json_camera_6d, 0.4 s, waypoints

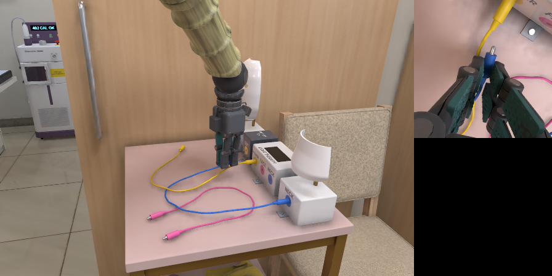R 55 59 859, -1 92 39, 46 35 -81, 10. Base. Camera 1253, 1 -92 -39
{"arm": {"position": [0.055, 0.059, 0.859], "rotation": [0.885, -0.178, 0.429, 0.465, 0.351, -0.813], "gripper": 0.010}, "base": [0.000, 0.000, 0.000]}

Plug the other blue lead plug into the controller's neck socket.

{"arm": {"position": [0.087, 0.096, 0.792], "rotation": [0.967, -0.093, 0.236, 0.254, 0.377, -0.891], "gripper": 0.005}, "base": [0.000, 0.000, 0.000]}
